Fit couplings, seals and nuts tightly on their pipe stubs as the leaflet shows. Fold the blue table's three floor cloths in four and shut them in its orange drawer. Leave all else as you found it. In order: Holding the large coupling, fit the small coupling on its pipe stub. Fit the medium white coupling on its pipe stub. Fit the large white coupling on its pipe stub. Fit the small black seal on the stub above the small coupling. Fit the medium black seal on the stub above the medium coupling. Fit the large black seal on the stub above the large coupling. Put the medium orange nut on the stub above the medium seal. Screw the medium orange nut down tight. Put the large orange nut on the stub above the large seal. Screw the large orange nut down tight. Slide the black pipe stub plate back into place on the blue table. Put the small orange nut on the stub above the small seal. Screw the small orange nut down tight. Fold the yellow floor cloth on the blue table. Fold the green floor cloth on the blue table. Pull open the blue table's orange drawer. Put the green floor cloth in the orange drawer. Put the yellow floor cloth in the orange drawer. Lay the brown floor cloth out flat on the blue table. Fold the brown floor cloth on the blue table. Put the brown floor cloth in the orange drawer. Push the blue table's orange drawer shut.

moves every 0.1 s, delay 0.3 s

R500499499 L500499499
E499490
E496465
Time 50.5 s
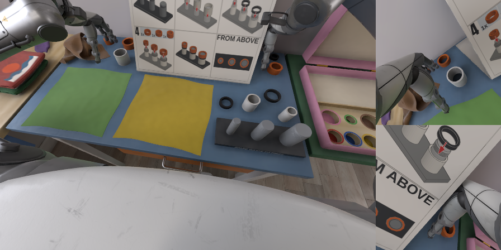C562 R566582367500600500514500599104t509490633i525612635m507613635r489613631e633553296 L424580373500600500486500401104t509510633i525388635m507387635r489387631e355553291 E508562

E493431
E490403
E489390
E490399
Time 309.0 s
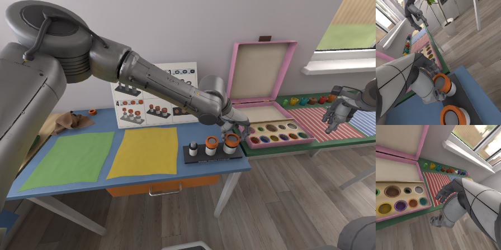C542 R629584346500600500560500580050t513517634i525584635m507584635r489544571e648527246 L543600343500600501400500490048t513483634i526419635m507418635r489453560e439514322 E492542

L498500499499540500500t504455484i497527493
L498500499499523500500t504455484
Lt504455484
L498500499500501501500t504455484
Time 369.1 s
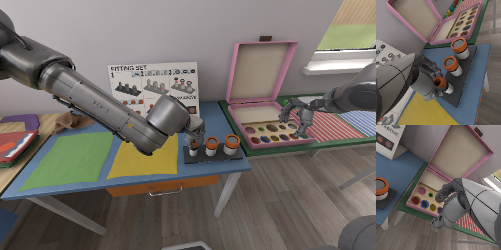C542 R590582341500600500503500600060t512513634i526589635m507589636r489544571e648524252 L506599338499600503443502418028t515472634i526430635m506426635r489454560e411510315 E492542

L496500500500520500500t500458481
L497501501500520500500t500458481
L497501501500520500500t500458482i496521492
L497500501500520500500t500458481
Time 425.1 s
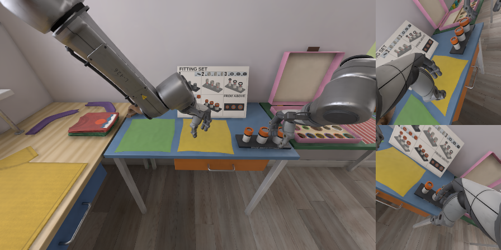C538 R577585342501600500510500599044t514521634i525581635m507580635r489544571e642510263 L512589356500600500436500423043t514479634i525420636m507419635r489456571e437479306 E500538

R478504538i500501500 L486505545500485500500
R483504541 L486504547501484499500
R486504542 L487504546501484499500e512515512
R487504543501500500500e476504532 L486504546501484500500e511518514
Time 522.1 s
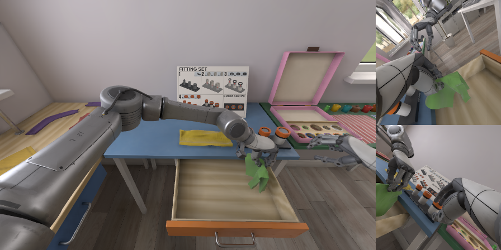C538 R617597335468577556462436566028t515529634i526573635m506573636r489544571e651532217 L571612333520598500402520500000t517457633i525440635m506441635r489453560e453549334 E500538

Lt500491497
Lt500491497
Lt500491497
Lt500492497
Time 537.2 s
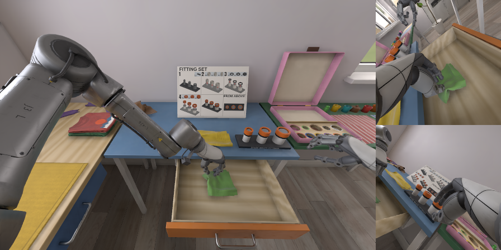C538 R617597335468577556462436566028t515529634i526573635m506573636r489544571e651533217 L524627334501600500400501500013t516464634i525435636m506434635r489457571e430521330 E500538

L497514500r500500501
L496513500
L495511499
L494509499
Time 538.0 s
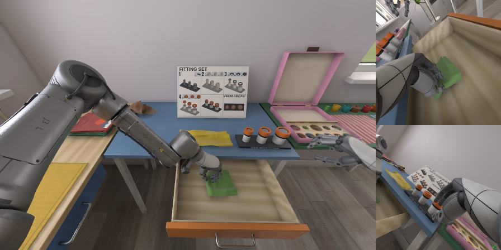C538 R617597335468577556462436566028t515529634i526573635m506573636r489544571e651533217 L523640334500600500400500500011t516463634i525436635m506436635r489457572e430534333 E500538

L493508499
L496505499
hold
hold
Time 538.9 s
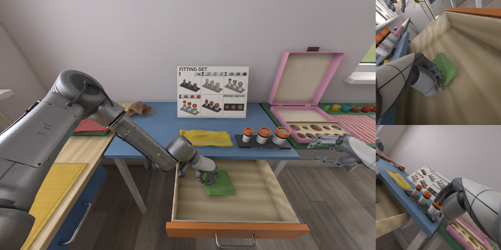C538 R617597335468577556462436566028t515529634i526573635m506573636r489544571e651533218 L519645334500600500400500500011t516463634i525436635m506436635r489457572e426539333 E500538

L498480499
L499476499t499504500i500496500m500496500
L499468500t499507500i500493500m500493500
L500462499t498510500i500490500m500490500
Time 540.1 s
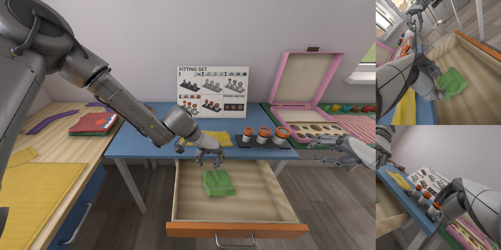C538 R617597335468577556462436566028t515529634i526573635m506573636r489544571e651533218 L519612334500600500400500500040t514477634i525422635m506421635r489457572e428506324 E500538

hold
L500487509t500502500i500498500m500499500
L500477522t499504500i500496500m500496500
L500477532
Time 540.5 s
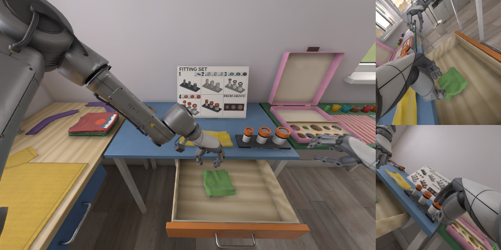C538 R617597335468577556462436566028t515529634i526573635m506573636r489544571e651533218 L519612334500600500400500500040t514477634i525422635m506421635r489457572e429504323 E500538

L500484536500501500500
L500492542
L500497545501501500500
L500500547501501500500
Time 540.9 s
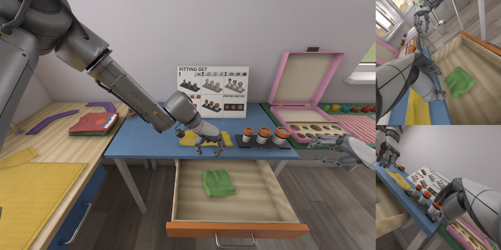C538 R617597335468577556462436566028t515529634i526573635m506573636r489544571e651533218 L520604344500600500400500500047t513481634i525418635m506417635r489457572e434496320 E500538

L501501547501502500500e517523513
L501501546e508532517
L500503543500501500500e503537518
L499508532e501535516
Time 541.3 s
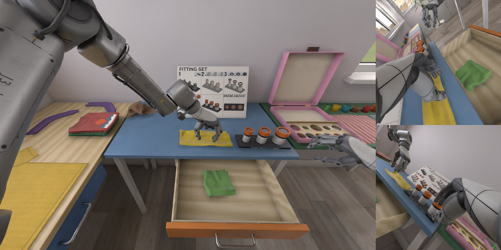C538 R617597335468577556462436566028t515529634i526573635m506573636r489544571e651533218 L520603363500600500400500503048t513481634i525418635m506417635r489457572e445496320 E500538

L499513520e498531513
L499517509e495528511
L499519503e494525509
L499520500e494524508
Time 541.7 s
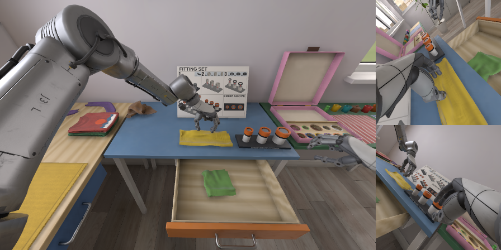C538 R617597335468577556462436566028t515529634i526573635m506573636r489544571e651533217 L520606379500600499400500504048t513481634i525418635m506417635r489457572e447510326 E500538

L499519499e495523507
L499514499e496518505
L499508499e497514504
L500505499e499511503
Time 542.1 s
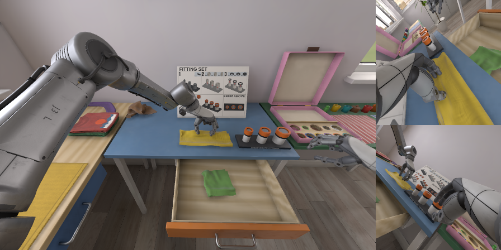C538 R617597335468577556462436566028t515529634i526573635m506573636r489544571e651533217 L520614381500600500400500504048t513481634i525418635m506417635r489457572e445519330 E500538

L499504499e499509502
L499502498e500507502
hold
L499501499
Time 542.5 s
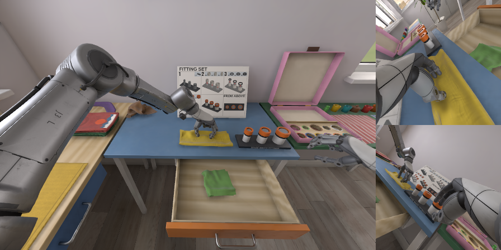C538 R617597335468577556462436566028t515529634i526573635m506573636r489544571e651533217 L521618381500600500400500504048t513481634i525418635m506417635r489457572e443525332 E500538

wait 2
Lt500498500i500501500m500501500
Lt500495499r500500499
Lt501492499i500502500m500502500r500500497
Lt500493499r500500497
Lt500496500i500502500m500502500r500500497
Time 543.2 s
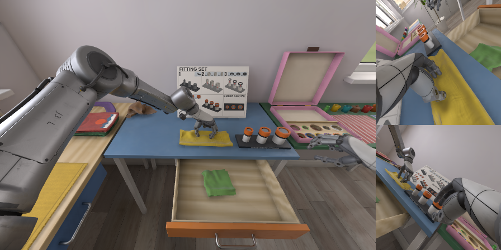C538 R617597335468577556462436566028t515529634i526573635m506573636r489544571e651533217 L521618381500600500400500504047t513481634i525418635m506417635r489457572e442526332 E500538

Lt500497500i500503500m500503500r500500497
Lt500498500r500500497
Lt500497500i500503500m500503500r500499497
Lt500497500i500503500
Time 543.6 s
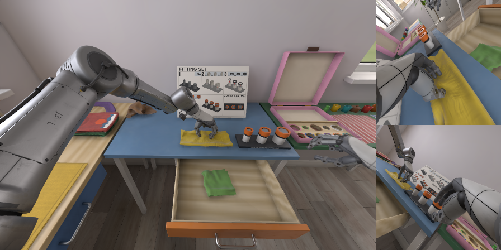C538 R617597335468577556462436566028t515529634i526573635m506573636r489544571e651533217 L521618381500600500400500504039t515474633i525419635m506419635r489456568e442526332 E500538

Lm500502500r500499498
Lt500497500i500503500m500502500
Li500503500m500503500
Lt500497500i500503500
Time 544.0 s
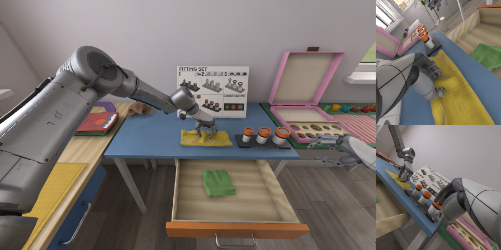C538 R617597335468577556462436566028t515529634i526573635m506573636r489544571e651533217 L521618381500600500400500504033t515472634i525422635m506422635r489456564e442526332 E500538

Li500503500m500503500
Lt500497500i500503500
Lt500497499i500503499m500502499
Lt500497499i500503499m500502499
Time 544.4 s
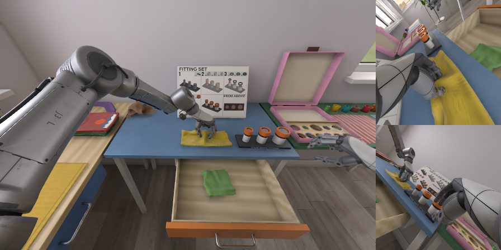C538 R617597335468577556462436566028t515529634i526573635m506573636r489544571e651533217 L521618381500600500400500504028t515469634i526425635m506425635r489455563e442526332 E500538

Li500503500m500502500
L499501498
hold
Lt500499500
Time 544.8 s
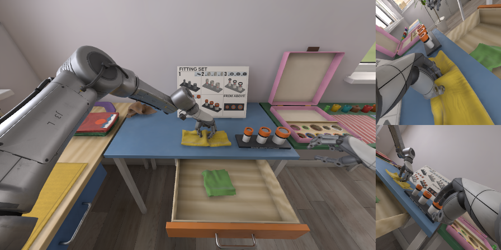C538 R617597335468577556462436566028t515529634i526573635m506573636r489544571e651533217 L521618381500600500400500504023t516466633i526428634m506428634r489455563e442526332 E500538

L498501499t500498500m500501500
Lt500498500i500501500
Lt500497500i500502500m500502500
Lt500494498i499505499m500503499r500499499
Lt500493498m500504499r500499498
Lt500494498i500504499
Lt499497500r500499498
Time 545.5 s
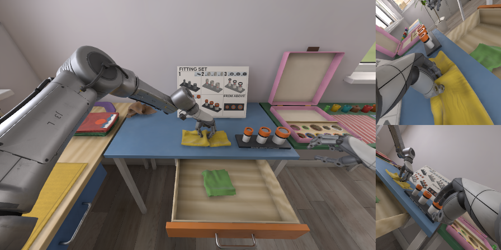C538 R617597335468577556462436566028t515529634i526573635m506573636r489544571e651533217 L521618381500600500400500504017t516463633i526430635m506430634r489455563e442526332 E500538

Lt499498500i500502500m500501500
Lt499498500m500502500
Lt499497499i500503500
Lt499497500m500502500
Lt499497499
Lt499497499i499503499m500502499
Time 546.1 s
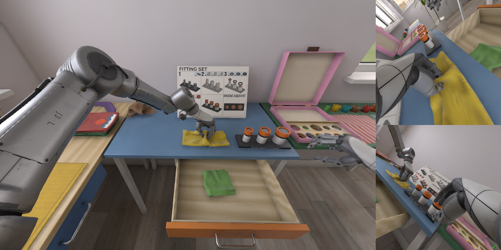C538 R617597335468577556462436566028t515529634i526573635m506573636r489544571e651533217 L521618381500600500400500504007t517458632i525434634m506435634r489453560e442526332 E500538

Lt500496499m500502500
Lt499497500m500502500
Lt499497499i500502500
Lt500496499m500502499
Lt500496499i500503500
Lt500496499
Lt500495498m500503499
Lt500495498i500503499
L499497499t500495498
L499493498t500495498
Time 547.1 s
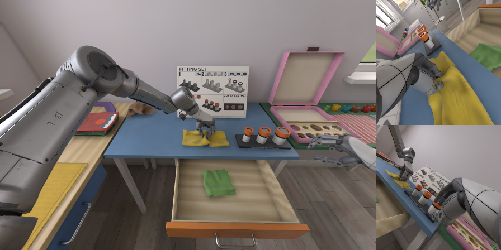C538 R617597335468577556462436566028t515529634i526573635m506573636r489544571e651533217 L521618381500600500400500504003t518456632i525437635m506437634r489453560e442526332 E500538

L499489498t500495499m500502500
L499488499t500496499
L499488499t500496499
L499487499t500496499i499503499m500503499
L499481499t500496499
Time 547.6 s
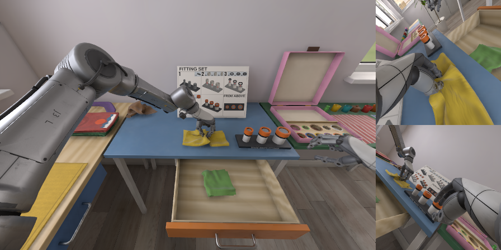C538 R617597335468577556462436566028t515529634i526573635m506573636r489544571e651532217 L521616381500600500400500504001t518455632i525438634m506438633r489453560e442524331 E500538

L499474499t500495498
L499471499t500495498
L499470499t500495498e497490497
L499471499t500495498
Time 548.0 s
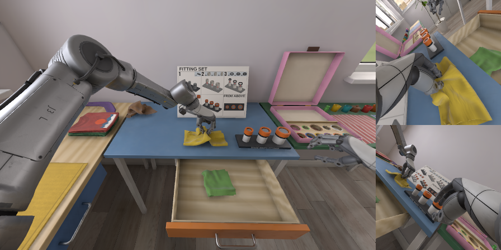C538 R617597335468577556462436566028t515529634i526573635m506573636r489544571e651533217 L521610381500600500400500504000t518455632i525438634m507439634r489453560e441520330 E500538

L499471499t500495498
L500471497t500495498
L501472495t500495499
L502475492500499500500t500495499
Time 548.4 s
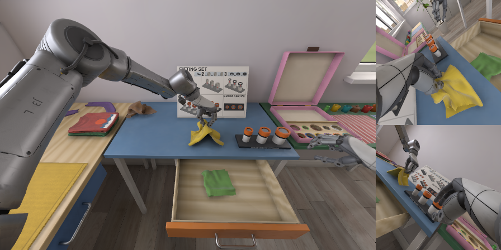C538 R617597335468577556462436566028t515529634i526573635m506573636r489544571e651533217 L520599381500600500400500504000t518455632i525438634m507439634r489453560e440514328 E500538

L503477489500498500500t500495498
L504479486500498500500t500495498i500504499
L504481486500497500500t500495498
L502488490t500495498
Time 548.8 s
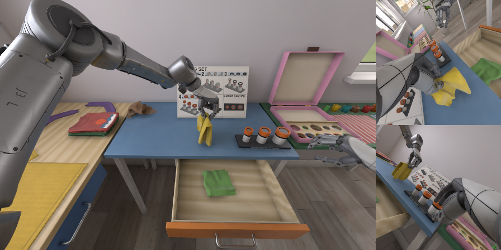C538 R617597335468577556462436566028t515529634i526573635m506573636r489544571e651533217 L521588379500600500400500503000t518454632i525438634m507439634r489453560e440507325 E500538

L500495495t500495498
Lt500495498
Lt500495498
Lt500495498
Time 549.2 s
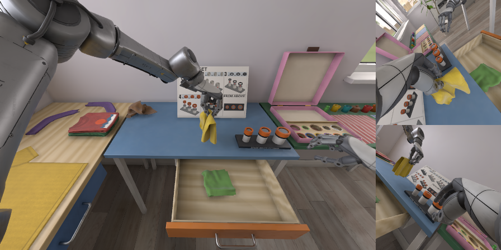C538 R617597335468577556462436566028t515529634i526573635m506573636r489544571e651533217 L523581375500600500400500500000t518455632i526439634m507439634r489453560e439500322 E500538

Lt500495498
Lt500495498
Lt500495498
Lt500495498
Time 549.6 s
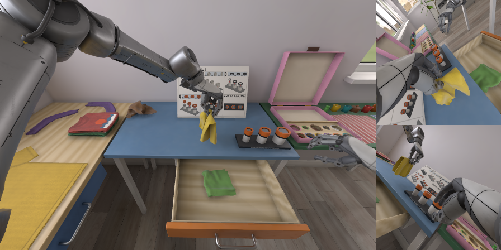C538 R617597335468577556462436566028t515529634i526573635m506573636r489544571e651533217 L523580375500600500400500500000t518455632i525439634m507439634r489453560e439500322 E500538

Lt500495498
Lt500495498
Lt500495498
Lt500494498
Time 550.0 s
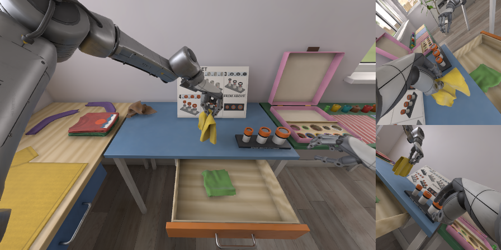C538 R617597335468577556462436566028t515529634i526573635m506573636r489544571e651533217 L523580375500600500400500500000t518455632i525439634m507439634r489453560e439500322 E500538

Lt500494498
Lt500494498
Lt500495498
Lt500495498
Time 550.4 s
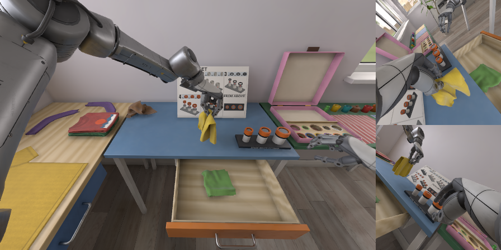C538 R617597335468577556462436566028t515529634i526573635m506573636r489544571e651533217 L523580375500600500400500500000t518455632i525439634m507439634r489453560e439500322 E500538

Lt500495498
Lt500494498
L499499498t500494498
L506500488t500494498
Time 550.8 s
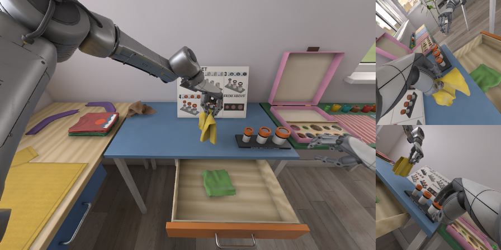C538 R617597335468577556462436566028t515529634i526573635m506573636r489544571e651533217 L523580375500600500400500500000t518455632i525439634m507439634r489453560e439500322 E500538

L516501475t500495498
L522501466t500495498
L522501465t500495498
L521501465t500494498
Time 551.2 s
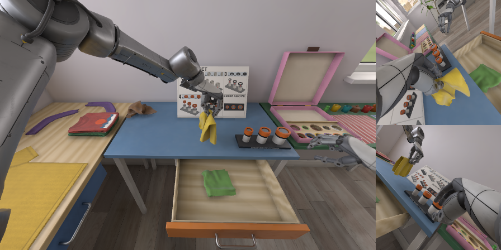C538 R617597335468577556462436566028t515529634i526573635m506573636r489544571e651533217 L524581373500600500400500500000t518455632i525439634m507439634r489453560e439499321 E500538

L521502466t500494498
L522502466t500494498
L523502465t500495498
L522503467500500499500t500495498
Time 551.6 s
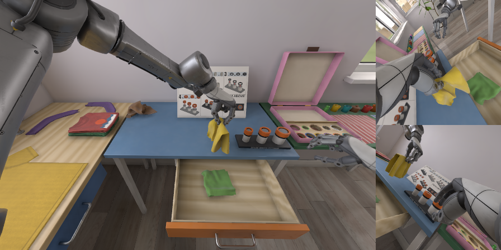C538 R617597335468577556462436566028t515529634i526573635m506573636r489544571e651533217 L533582359499600500400499500000t518455632i525439634m507439634r489453560e443494319 E500538

L520505470500500498500t500495498
L519507472500500497500t500494498
L518508474500500497500t500494498
L518509474500500497500t500494498
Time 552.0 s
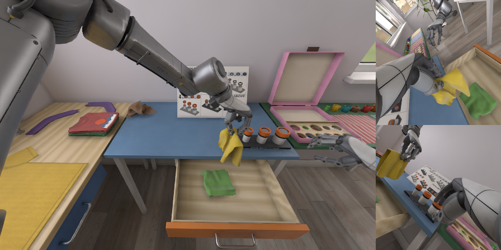C538 R617597335468577556462436566028t515529634i526573635m506573636r489544571e651533218 L543583346500600500400500500000t518455632i525439634m507439634r489453560e448491316 E500538

L518509475500501497500t500495498
L518509475500500496500t500495498
L517509475500500496500t500495498
L517509475500500496500t500494498
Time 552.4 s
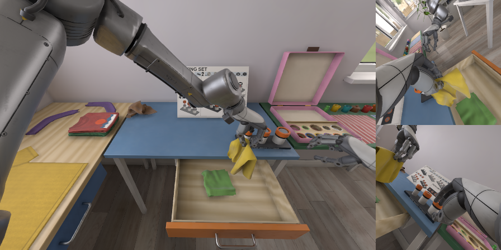C538 R617597335468577556462436566028t515529634i526573635m506573636r489544571e651533218 L552587335503600500400503500000t518455632i525439634m507439634r489453560e453492316 E500538

L518509475500500497500t500494498
L519510475500500497500t500494498
L518510475500500496500t500495498
L516511478500500496500t500495498
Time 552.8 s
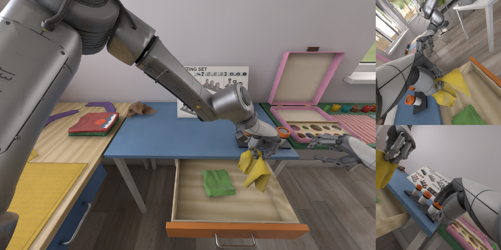C538 R617597335468577556462436566028t515529634i526573635m506573636r489544571e651533218 L559591325508600500400508500000t518455632i525439634m507439634r489453560e457496318 E500538

L514513481500500496500t500495498
L511515486500500496500t500494498
L507516492500500496500t500494499
L504517497500500496500t500495499
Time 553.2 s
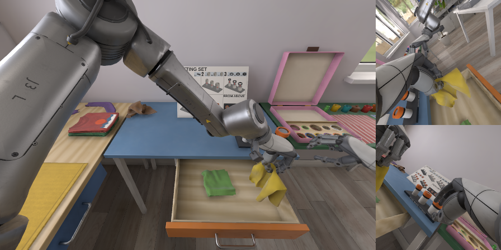C538 R617597335468577556462436566028t515529634i526573635m506573636r489544571e651533218 L567596315512599500401512500000t518455632i525439634m507439634r489453560e463501320 E500538

L503519498500500496500t500495498
L503520498500500496500t500494498m500503499
L503519498500500496500t500494498
L502513499500500497500t500494498
